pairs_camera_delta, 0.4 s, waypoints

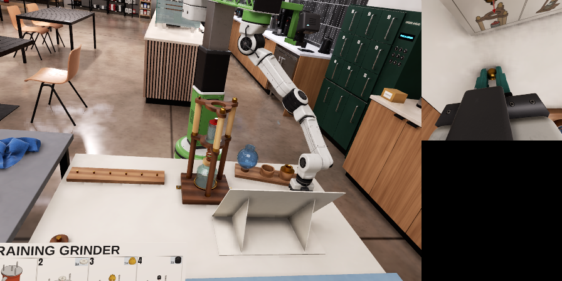R 390 289 1306, -14 88 46, -99 -8 -14, 21. Base. Camera 818, 15 -87 -47

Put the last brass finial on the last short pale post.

position x=+2 y=-11 z=-6 grip=-20
